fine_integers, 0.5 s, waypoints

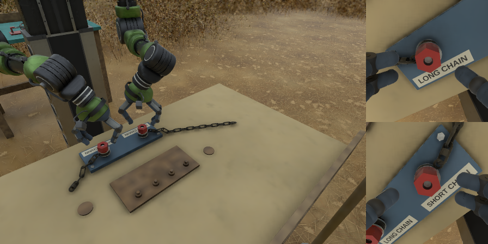R 380 -85 941, 1 -1 -100, -66 -75 0, 61, tips 0 -40 137, 12 39 139, -12 38 139. L 378 68 942, 2 -1 -100, -60 -80 0, 61, tips 0 40 138, 12 -38 139, -12 -39 138. Base. Camera 932 -234 1411, -59 53 -60, 65 76 3
37969,-8480,94111,29374,-11073,249,6132,0,-3957,13737,1152,3946,13860,-1151,3823,13889,37761,6814,94244,29788,-9885,297,6100,0,3960,13763,1151,-3781,13852,-1152,-3919,13845,0,0,0

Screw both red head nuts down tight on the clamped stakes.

38559,-10813,97765,29846,-7952,4395,6055,0,-3926,13770,1151,3852,13910,-1151,3825,13922,38434,9707,98322,29141,-8401,4976,6036,0,3935,13798,1151,-3774,13870,-1152,-3873,13877,3,3,2
